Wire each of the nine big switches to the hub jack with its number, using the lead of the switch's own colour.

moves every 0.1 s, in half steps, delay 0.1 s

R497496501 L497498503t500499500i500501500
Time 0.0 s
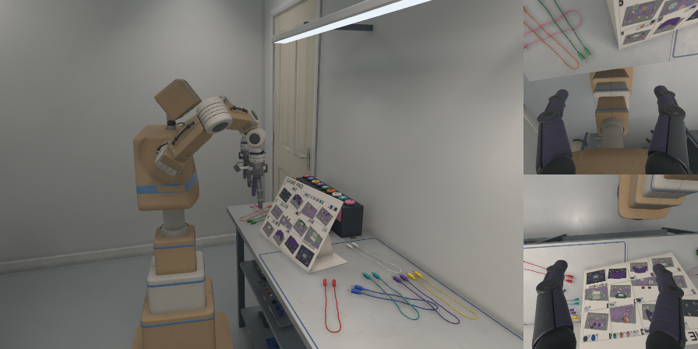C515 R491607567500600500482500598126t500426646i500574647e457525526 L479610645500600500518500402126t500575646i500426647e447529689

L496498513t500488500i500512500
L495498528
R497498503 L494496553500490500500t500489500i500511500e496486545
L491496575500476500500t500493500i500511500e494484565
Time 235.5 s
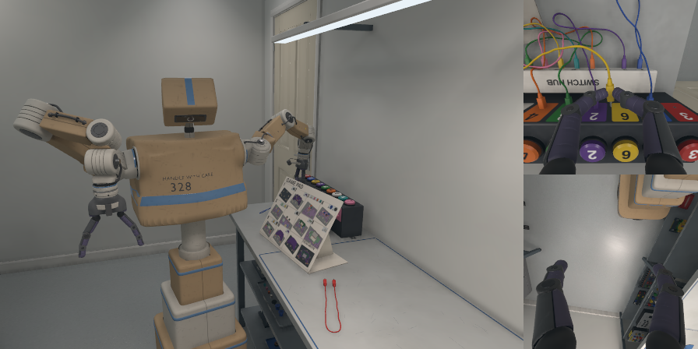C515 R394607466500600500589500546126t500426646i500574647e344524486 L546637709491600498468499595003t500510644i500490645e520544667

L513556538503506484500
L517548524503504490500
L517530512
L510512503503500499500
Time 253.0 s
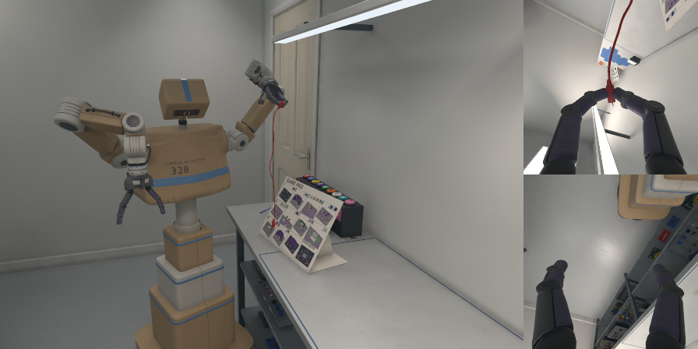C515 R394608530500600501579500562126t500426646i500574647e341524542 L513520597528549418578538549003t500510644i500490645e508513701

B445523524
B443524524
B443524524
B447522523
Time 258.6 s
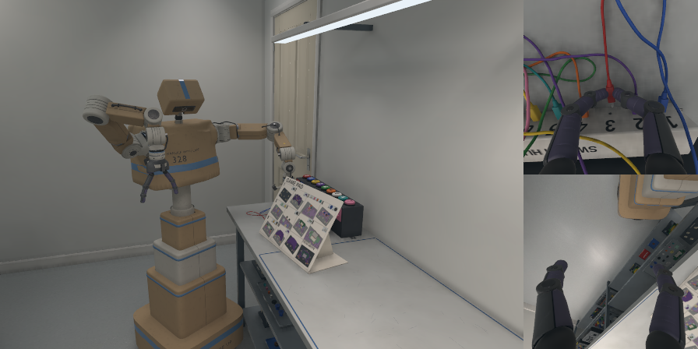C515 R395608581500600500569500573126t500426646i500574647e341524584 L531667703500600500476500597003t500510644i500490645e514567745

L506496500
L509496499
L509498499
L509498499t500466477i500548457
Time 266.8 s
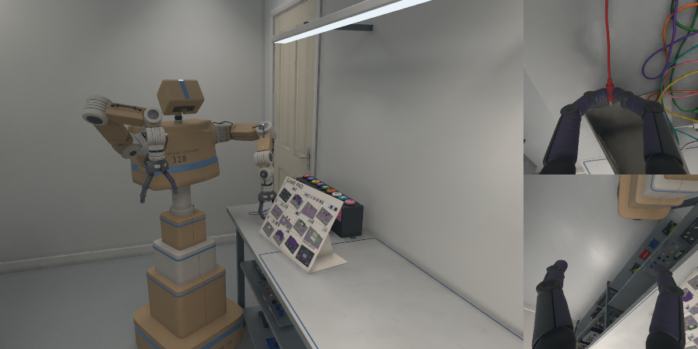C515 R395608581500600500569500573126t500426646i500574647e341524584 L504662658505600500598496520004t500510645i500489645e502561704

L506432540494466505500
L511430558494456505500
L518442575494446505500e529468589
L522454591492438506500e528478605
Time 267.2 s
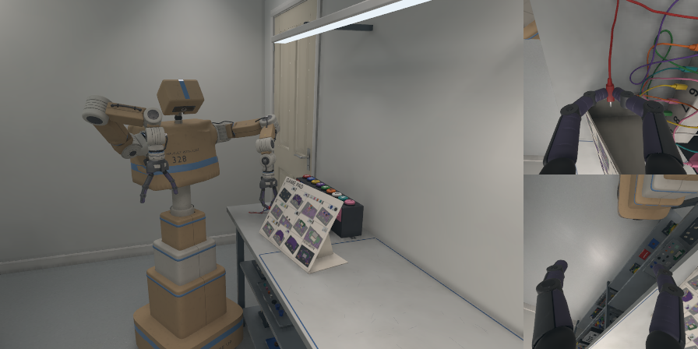C515 R395608581500600500569500573126t500426646i500574647e341524584 L506648666503600497590499544004t500510645i500489645e507553716

L524468596492436504500
L529474599493432502500
L531480600495432503500
L532486596497432501500
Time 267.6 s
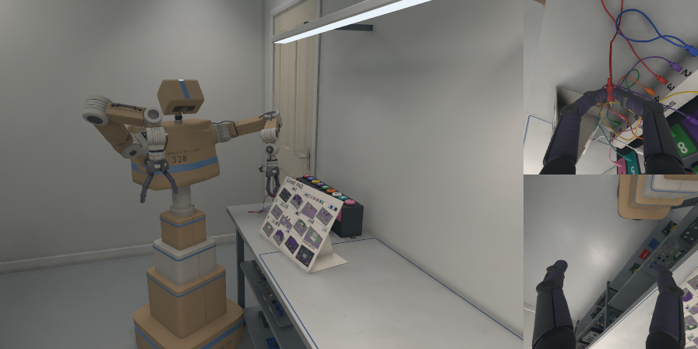C515 R395608581500600500569500573126t500426646i500574647e341524584 L511640686503600492558505581004t500510645i500490645e512550742

L536490597500434500500
L539490601501434503500
L539492601503438503500
L543494604505444504500e479514567
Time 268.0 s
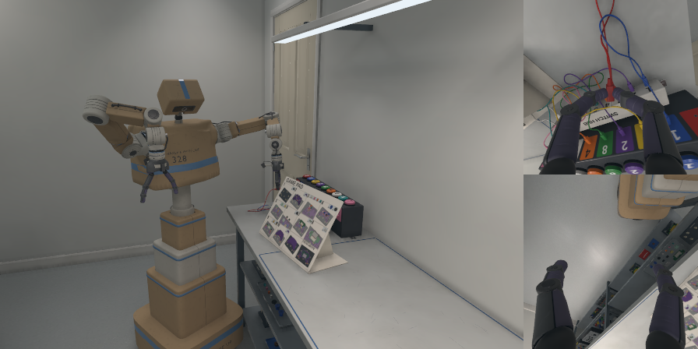C515 R395608581500600500569500573126t500426646i500574647e341524584 L520638708506600492511507599004t500510645i500490645e510554764

L546494607507454504500e477512558
L544496606506464506500e477510552
L543510597506480506500e482508536
L544524587507494504500e489510522
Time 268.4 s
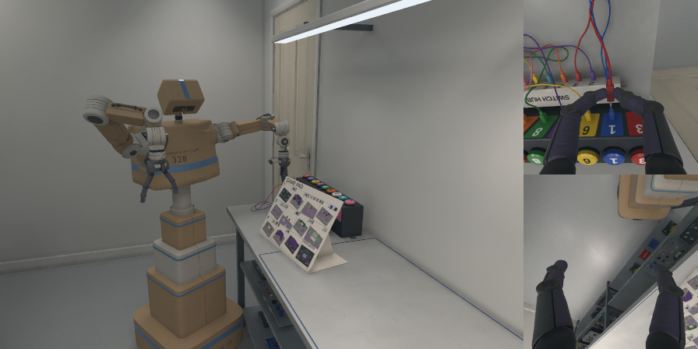C515 R395607581500600500569500573126t500426646i500574647e341524584 L529637731503600497474504597004t500510645i500490645e504558779

L539542561
L534550532504502501500
L529536515
L522516509
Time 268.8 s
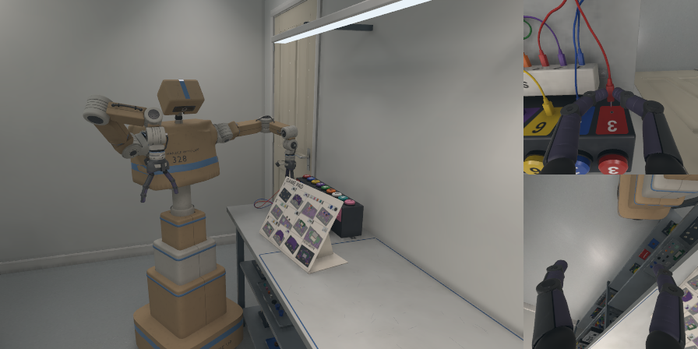C515 R395607581500600500569500573126t500426646i500574647e341524584 L538646745499600500471500596004t500510645i500490645e503561781

L511504504
hold
hold
L498496499
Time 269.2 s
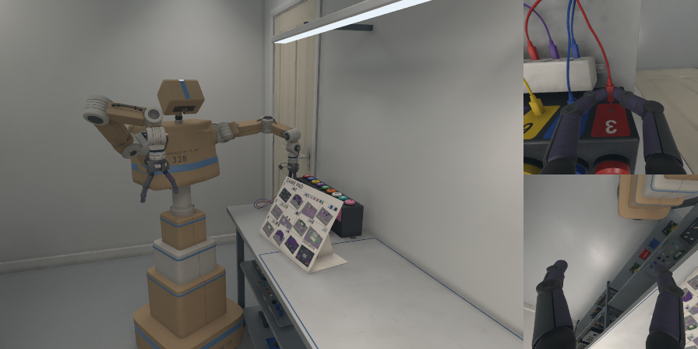C515 R395607581500600500569500573126t500426646i500574647e341524584 L541649746500600500472500596004t500510645i500490645e504561779

hold
L502496501
L506496500
L508496501
L508496502
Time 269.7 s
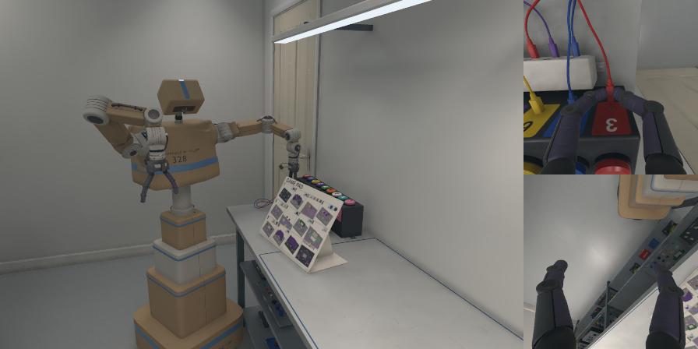C515 R395607581500600500569500573126t500426646i500574647e341524584 L543649746500600500472500596004t500510645i500490645e505560778

L507496504
L507496504
L508494502
L510494503
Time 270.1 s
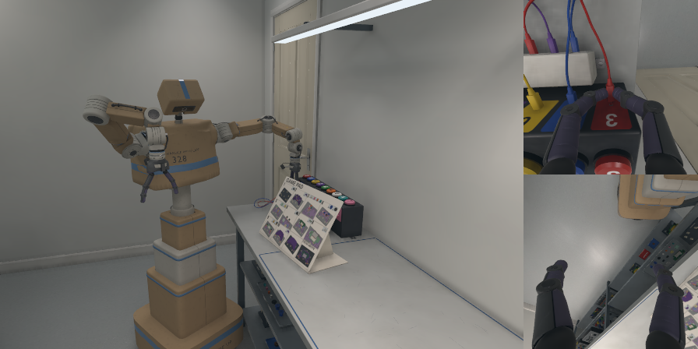C515 R395607581500600500569500573126t500426646i500574647e341524584 L544649747500600500472500596004t500510645i500490645e505560777

L511496504
L511496504
L513496504
L517498505
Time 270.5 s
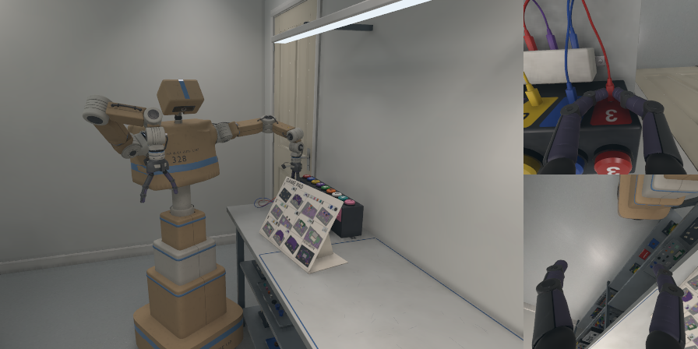C515 R395608581500600500569500573126t500426646i500574647e342524584 L546648747499600500472500596004t500510645i500490645e506560776

L517498505
L517496505
L521498507
L521498507
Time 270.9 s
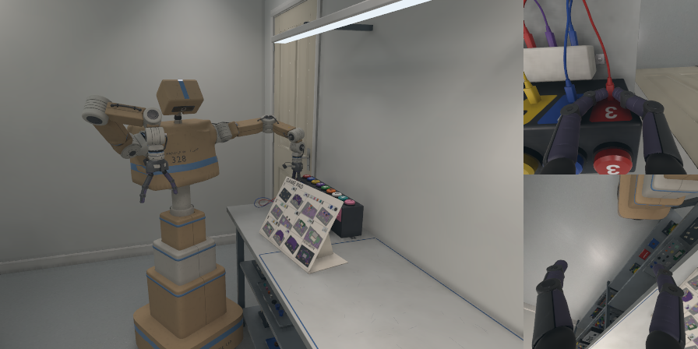C515 R394608581500600500569500573126t500426646i500574647e342524584 L547648747499600500472499596004t500510645i500490645e507560775

L519498506
hold
hold
Lt500475483i500540469
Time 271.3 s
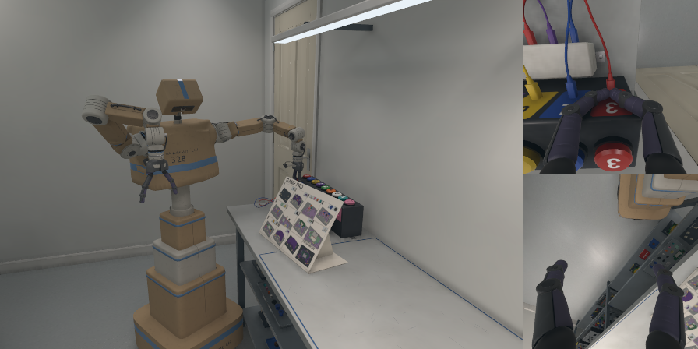C515 R394608581500600500569500573126t500426646i500574647e342524584 L548647747499600500472500596000t500506642i500492644e507559774

Li500540470
L511506506t500482490i500531480
L509502505t500498499i500510495
L501490503t500510503i500493502
L494476500t500512504i500490503
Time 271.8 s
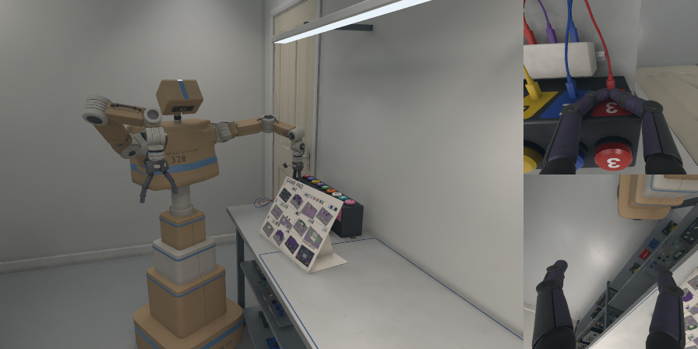C515 R395608581500600500569500573126t500426646i500574647e342524584 L548647747500600500472500596000t500507643i500493644e507559774

L489462501t500513504i500488504
L490454499t500513502i500486502
L491452495t500515500i500489500
L492448487t500507500i500493500
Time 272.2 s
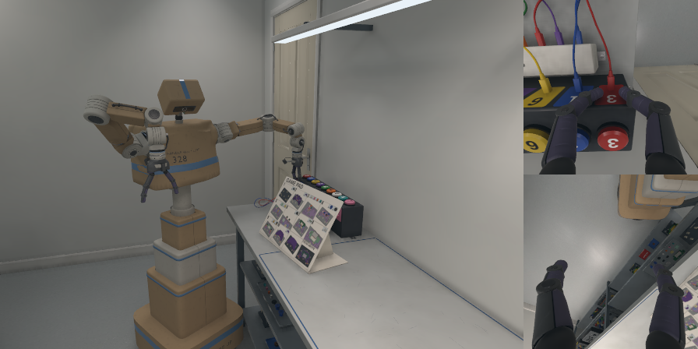C515 R395607581500600500569500573126t500426646i500574647e342524584 L547640747500600500472500596027t500523647i500479647e505558777

L491440470t500501500
L488432452t500497500
L483428428
L480428405
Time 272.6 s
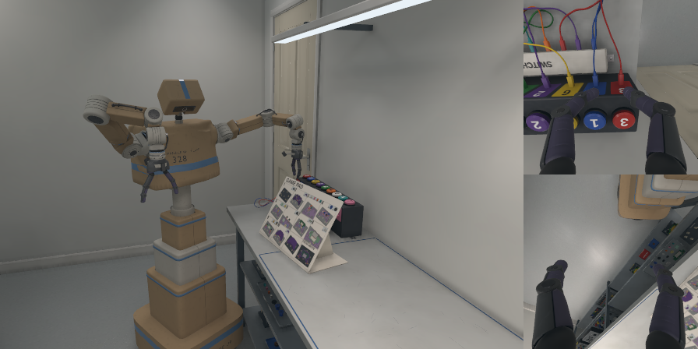C515 R395607581500600500569500573126t500426646i500574647e341524584 L546627739500600500472500596036t500527647i500474647e505550773

L479434393
L478442390e499446410
L480452399e492450412
L482458417e491464422
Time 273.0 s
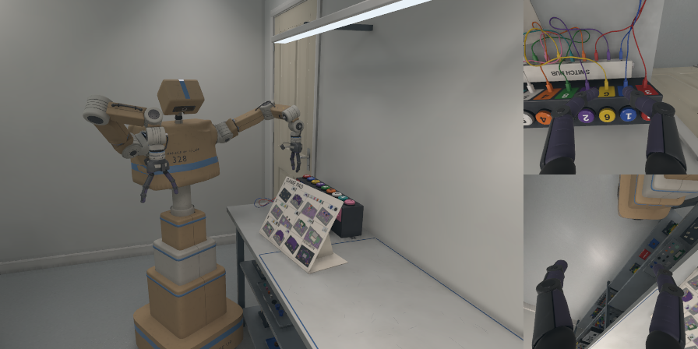C515 R395608581500600500569500573126t500426646i500574647e341524584 L541612713500600501472499596035t500526646i500474647e505535752

L488468439e493480441
L492482466e493488462
L495490484
hold
